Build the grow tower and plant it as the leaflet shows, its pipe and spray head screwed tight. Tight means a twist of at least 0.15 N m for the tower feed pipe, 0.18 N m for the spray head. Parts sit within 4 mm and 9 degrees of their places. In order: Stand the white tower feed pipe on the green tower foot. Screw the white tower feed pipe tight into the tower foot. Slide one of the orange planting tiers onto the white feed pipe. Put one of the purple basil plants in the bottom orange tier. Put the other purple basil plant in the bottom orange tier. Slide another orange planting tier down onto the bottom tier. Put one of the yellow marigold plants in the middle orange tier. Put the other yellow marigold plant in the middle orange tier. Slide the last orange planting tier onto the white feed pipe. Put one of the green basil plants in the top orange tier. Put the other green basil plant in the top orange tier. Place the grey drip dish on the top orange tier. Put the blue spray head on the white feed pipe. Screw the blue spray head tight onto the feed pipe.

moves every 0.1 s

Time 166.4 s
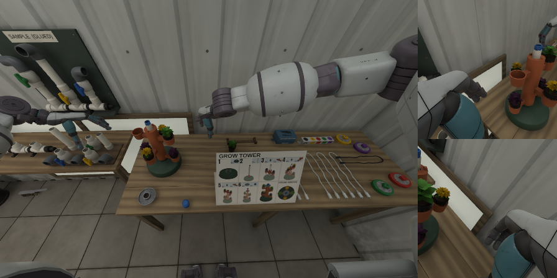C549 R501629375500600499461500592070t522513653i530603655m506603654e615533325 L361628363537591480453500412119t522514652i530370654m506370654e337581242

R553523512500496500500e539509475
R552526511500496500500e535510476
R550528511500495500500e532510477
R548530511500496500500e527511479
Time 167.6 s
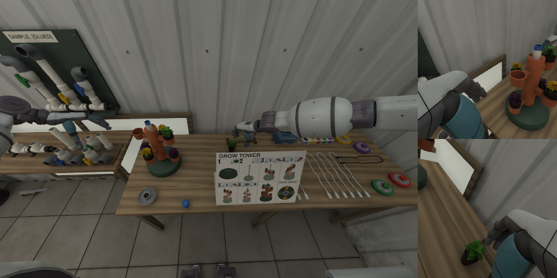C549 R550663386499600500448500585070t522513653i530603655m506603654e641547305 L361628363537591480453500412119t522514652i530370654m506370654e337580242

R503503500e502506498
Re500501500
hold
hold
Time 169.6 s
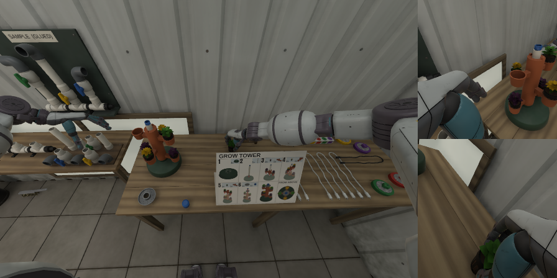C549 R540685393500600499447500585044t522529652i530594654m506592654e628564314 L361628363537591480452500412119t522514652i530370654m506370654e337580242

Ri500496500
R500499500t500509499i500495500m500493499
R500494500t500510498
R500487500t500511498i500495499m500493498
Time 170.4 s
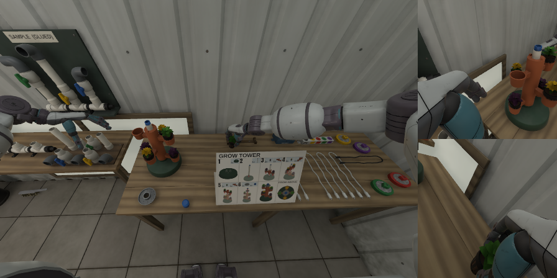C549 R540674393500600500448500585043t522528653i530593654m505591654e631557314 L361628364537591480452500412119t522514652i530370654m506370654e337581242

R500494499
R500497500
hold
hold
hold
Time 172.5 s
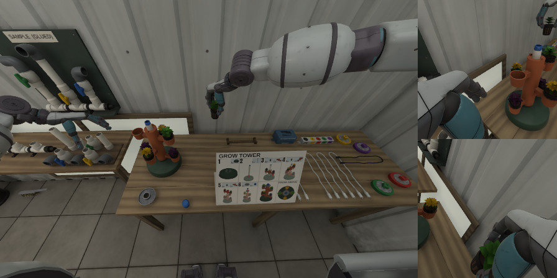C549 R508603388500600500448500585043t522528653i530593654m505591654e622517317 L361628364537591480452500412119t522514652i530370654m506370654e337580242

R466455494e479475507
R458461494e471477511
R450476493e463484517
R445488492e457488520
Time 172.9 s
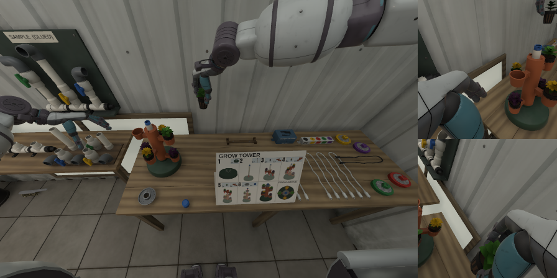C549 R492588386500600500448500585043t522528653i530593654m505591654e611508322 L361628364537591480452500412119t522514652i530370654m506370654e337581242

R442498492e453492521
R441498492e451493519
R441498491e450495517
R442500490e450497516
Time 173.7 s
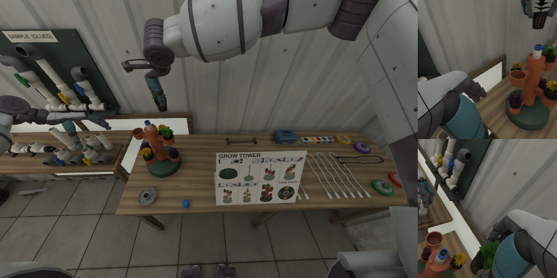C549 R446587379500600499448501585043t522528653i530593654m505591654e570505334 L361628363537591480452500412119t522514652i530370654m506370654e337580242

R442501490e446503505
R442500491m501493499e446504503
R442502491e446504500
R445511492e448511500
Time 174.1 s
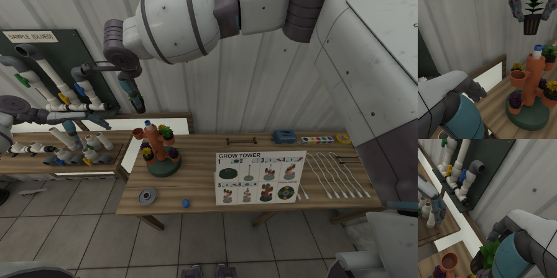C549 R422588375500600499448501585043t522528653i530593654m506591655e548506336 L361628363537591480452500412119t522514652i530370654m506370654e337580242

R457526494e461528505
R471541496e478553511
R488555499e494575515
R497552501e503579512
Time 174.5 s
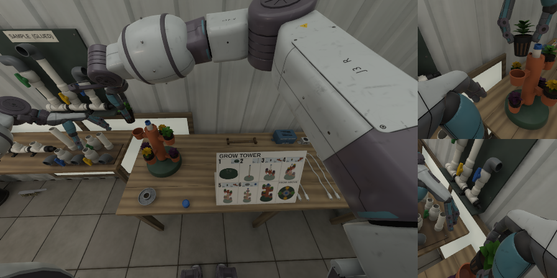C549 R409602373501600499447501585043t522528653i530593654m506591655e537524339 L361629363537591480452500412119t522514652i530370654m506370654e337580242

R502541502e506564506
R501529499e504540503
R499512499
hold
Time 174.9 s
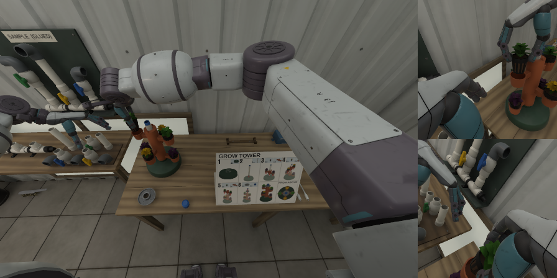C549 R409614373500600499447500585043t522528653i530593654m506591655e538542341 L361628363537591480452500412119t522514652i530370654m506370654e336580242

hold
hold
hold
hold
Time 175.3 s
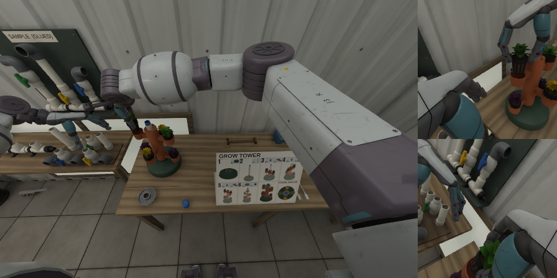C549 R409614373500600500447500585043t522528653i530593654m506591655e538542341 L361628363537591480452500412119t522514652i530370654m506370654e337580242

R501503500501500499500e500506500
R500507499e499513499
R500513499501500498500e499523499
R500515500e499529499
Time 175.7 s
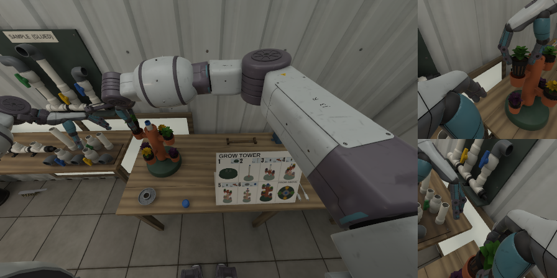C549 R409616373501600501447500585043t522528653i530593654m506591655e538547341 L361628364537591480452500412119t522514652i530370654m506370654e337581242

R501519500501500499500m501492498e501535498
R500517500e501535497
R500515500e500530496
R500516499e500524497
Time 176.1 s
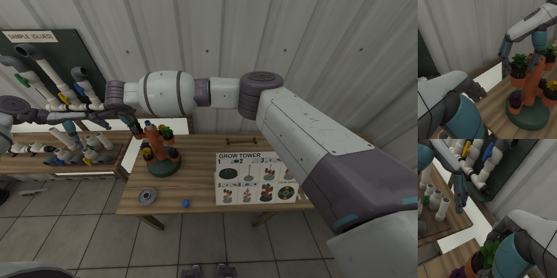C549 R409623373502600501447500585043t522528653i530593654m506591655e538560340 L361628363537591480452500412119t522514652i530370654m506370654e337580242

R500512499e500515498
R500507500
hold
hold
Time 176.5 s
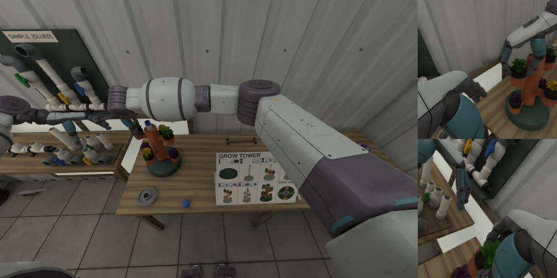C549 R409627373502600502447500585043t522528653i530593654m506591655e538564339 L361628363537591480452500412119t522514652i530370654m506370654e337580242

hold
hold
Rt500508499i499497500m500494498
R500499500t500503500i500499500m500498500
Rt500499500i500501500m500501500
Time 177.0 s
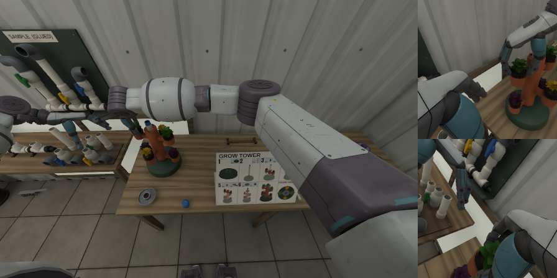C549 R409627373502600502447500585044t522527653i530593654m506591655e538564339 L361628363537591480452500412119t522514652i530370654m506370654e337580242

hold
Ri500501500m500501500
R500498500t500499500i500501500m500501500
R500493500t500497500i500503500m500503500
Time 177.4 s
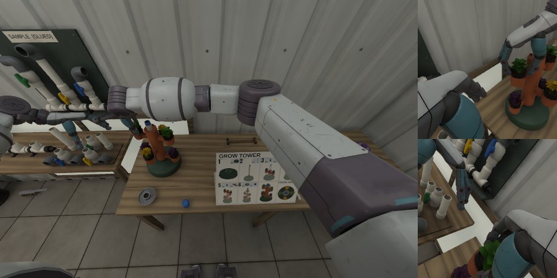C549 R409626373502600502447500585047t522526653i530594654m506593655e538564339 L361628363537591480452500412119t522514652i530370654m506370654e337580242

R500485500t500491500i500507500m500507500
R500475499t500489500i500510500m500509499
R500466497t500498500i500501500m500500499
R503461491t500499500i500501500m500499500e504477503
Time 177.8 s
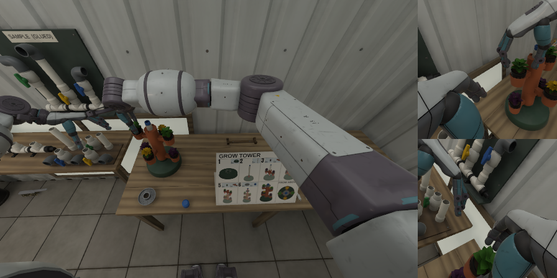C549 R409617372502600502447499585064t522517653i530602654m506600654e538560340 L361628363537591480452500412119t522514652i530370654m506370654e337580242

R507463482t500497500i500503500m500502500e508477504
R512474468499500500500t500492500i500509500m500508500e513485503
R516488455t500490500i500511500m500510500e516496503
R520498449t500489500i500511500m500511500e518501502
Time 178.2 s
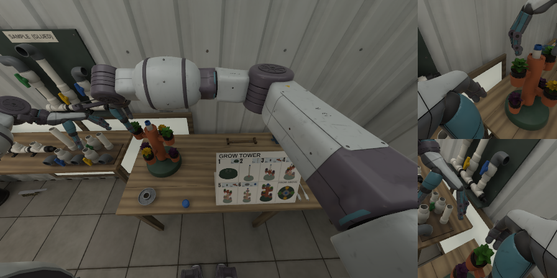C549 R413607361501600501448500585076t522511653i530609654m506605654e543554341 L361628363537591480452500412119t522514652i530370654m506370654e337580242

R523502448t500489500i500510500m500511500e519503501
R530506452499500500500t500489500i500510500m500511500e524505500
R533510456t500490500i500509500m500510500e526507500
R526519456t500493500i500505500m500506500e516512500
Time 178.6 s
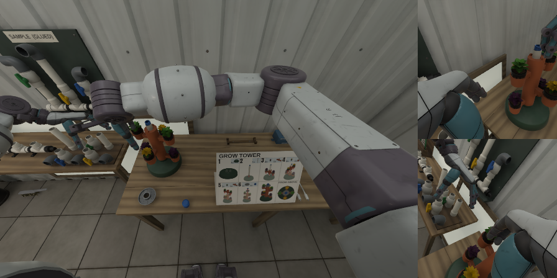C549 R424608342500600501448499585104t521497654i530624654m506620655e553556342 L361628364537591480453500412119t522514652i530370654m506370654e337581242

R512524453i499500500e500516499
R499528450i500498500e485519497
R491530451i500498500e477521496
R489535454499500500500e475524494
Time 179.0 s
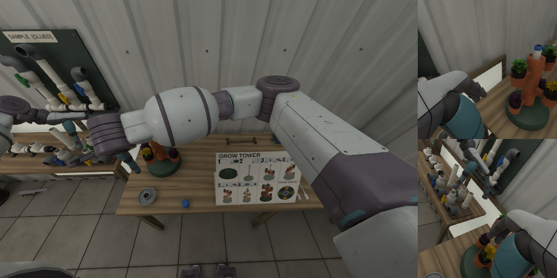C549 R426618323501600501447500585109t521493653i530623655m506622655e549563340 L361628363537591480452500412119t522514652i530370654m506370654e337580242

R492540461i500499500e478527493
R495547473e486529492
R498554485e493531492
R499557495e499532492
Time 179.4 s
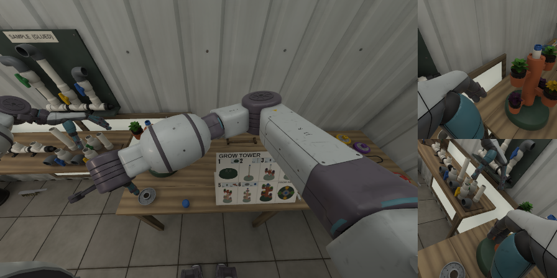C549 R423637311500600500448500585108t522493653i530622655m506622655e542574338 L361628364537591480452500412119t522514652i530370654m506370654e337581242

R500558498e502531491
R500558500e503531490
R501557500500500501500e503529489
R501556500e503529489
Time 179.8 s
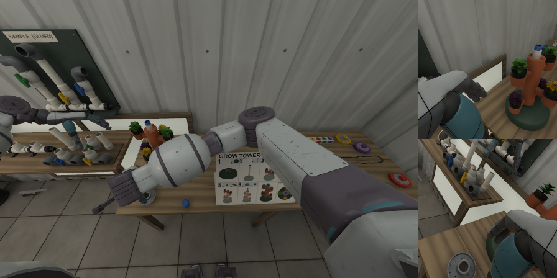C549 R423660310500600500448500585108t522493653i530622655m506622655e543587334 L361628363537591480452500412119t522514652i530370654m506370654e337580242

R500551500e502526489
R500539500e501520491
R500526500e501513494
R500512500
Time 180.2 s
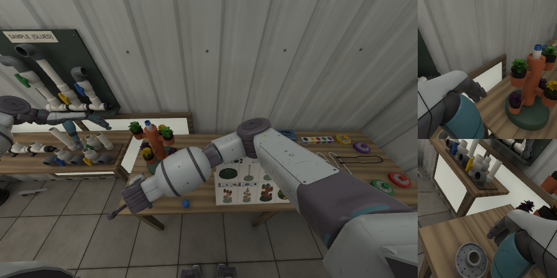C549 R423676310500600500447500585108t522493653i530622655m506622655e543595330 L361629364537591480452500412119t522514652i530370654m506370654e337580242

R500504500
hold
hold
R497505501
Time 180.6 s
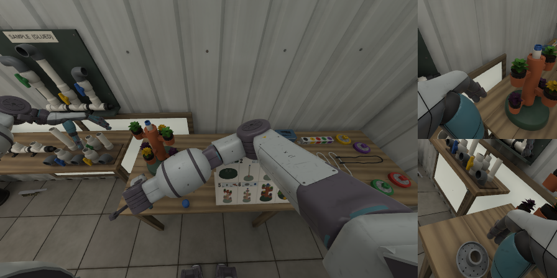C549 R423677311500600500448500585108t522493653i530622655m506622655e543595330 L361629364537591480452500412119t522514652i530370654m506370654e337581242

R494511503
R488521505499500500500
R484528507t500501500i500498500m500499500e490520489
R487531505t500504500i500495500m500495500e493524487
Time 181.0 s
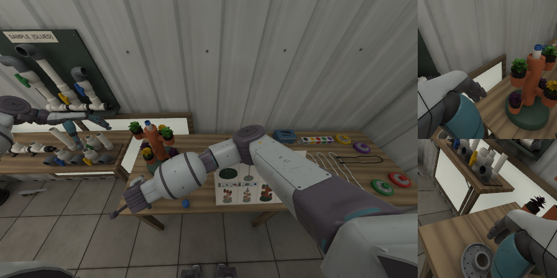C549 R418686312500600499447501585106t522494654i530620655m506622655e540600327 L361629363537591480452500412119t522514652i530370654m506370654e337580242

R494528503t500508500i500492500m500492500e500527485
R498518501t500510500i500490500m500490500e505524486
R500511500t500510500i500490500m500489500e506519488
Rt500509500i500495500m500495500e504511493
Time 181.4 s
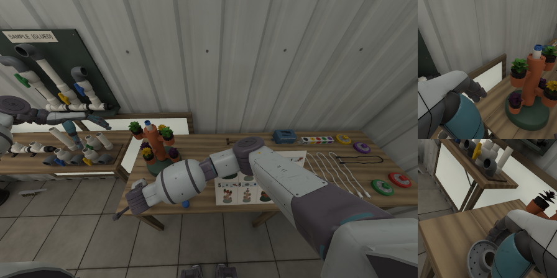C549 R417693313500600499447501585085t522504654i530609655m506610655e540609322 L361628363537591480452500412119t522514652i530370654m506370654e336580242

Rt500499500i500499500m500501500
Rt500504500i500497500m500499499
Rt500511500i500492500m500496499
Rt500516500i500489500m500494499
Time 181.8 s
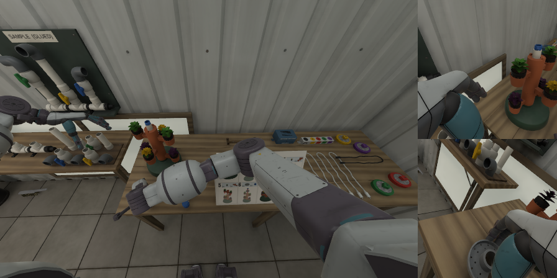C549 R417693313500600499448500585083t522506653i530609654m506610654e541610321 L361629363537591480452500412119t522514652i530370654m506370654e337580242

Rm500495500
R500494500t500517500i500488500m500492500
R500487500
R500477500t501517500
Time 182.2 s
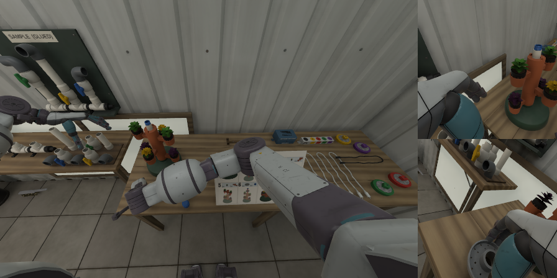C549 R417690313499600499448500585081t521506653i530607655m506609654e541610322 L361628363537591480452500412119t522514652i530370654m506370654e337580242

R500472500e501486509
R500474500
R500482500
R500492500
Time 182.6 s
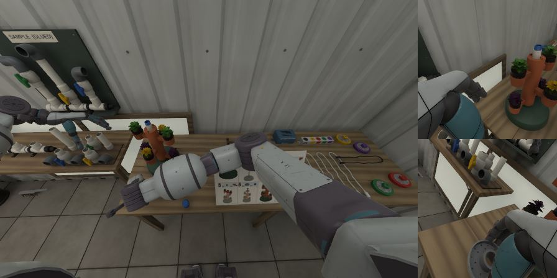C549 R418681313499600499448500585082t522506654i530607655m506609654e542605324 L361629363537591480452500412119t522514652i530370654m506370654e337580242

hold
hold
hold
R500492499
R500483500
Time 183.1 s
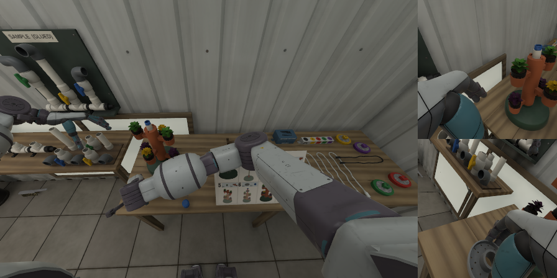C549 R417680313500600499448500585082t522506654i530607655m506609654e542605325 L361628363537591480452500412119t522514652i530370654m506370654e337580242

R500467500500501500500e499485509
R500455500500502500500e497479511
R499445500500503500500e495476512
R499442500500504499500e494476511
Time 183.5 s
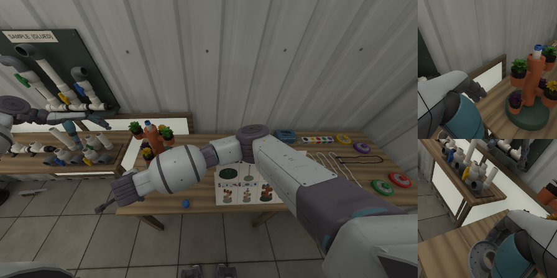C549 R417664313499600499450500586082t522506654i530607655m506609654e541598328 L361628363537591480452500412119t522514652i530370654m506370654e337580242

R500442500500504499500e493476511
R500441500500504500500e492475510
R500441501500504500500e492474510
R500441503500504499500e491473509
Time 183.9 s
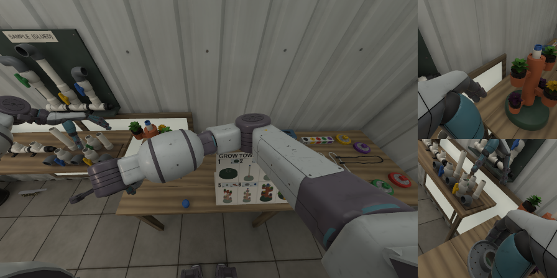C549 R418640313499600500455500589082t522506654i530607655m506609654e539588332 L361628363537591480452500412119t522514652i530370654m506370654e337580242

R502443510500504499500e494473509
R503446519500504499500e500473510
R506453531500504500500e507474510
R508459539500504500500e512475509
